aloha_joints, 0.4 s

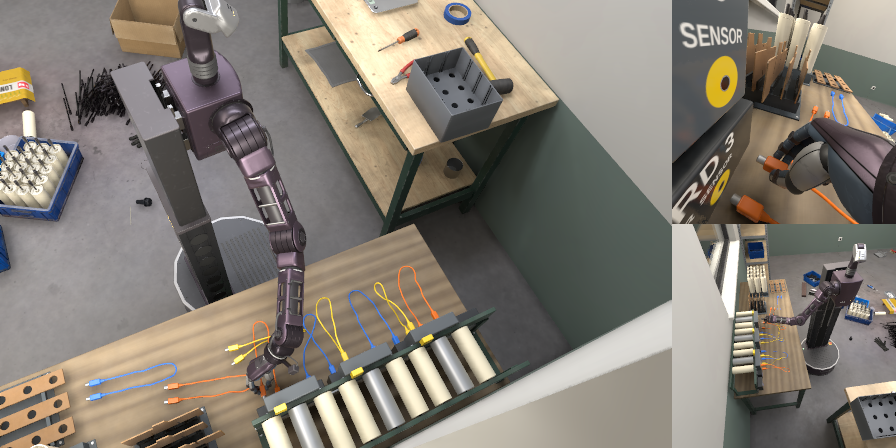R joints 10 31 126 61 -63 -55 98, -137 -631 802, -11 -41 -90, -97 26 -1, 10, tips 12 28 104, 19 51 105, 5 51 105, -8 33 51, -17 33 47. Torso joints 760. Base. Camera -185 -903 2232, 30 38 -87, 86 -50 8
[0.167, 0.548, 2.195, 1.059, -1.098, -0.956, 1.712, 0.13, 0.012, 0.028, 0.104, 0.019, 0.051, 0.105, 0.005, 0.051, 0.105, -0.008, 0.033, 0.051, -0.017, 0.033, 0.047, 0.760, 0.000, 0.000, 0.000]

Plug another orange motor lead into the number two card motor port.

[0.336, 0.386, 2.130, 1.698, -0.846, -1.107, 1.182, 0.00, 0.014, 0.048, 0.096, 0.018, 0.042, 0.101, 0.004, 0.041, 0.100, -0.008, 0.034, 0.048, -0.018, 0.034, 0.043, 0.760, 0.000, 0.000, 0.000]
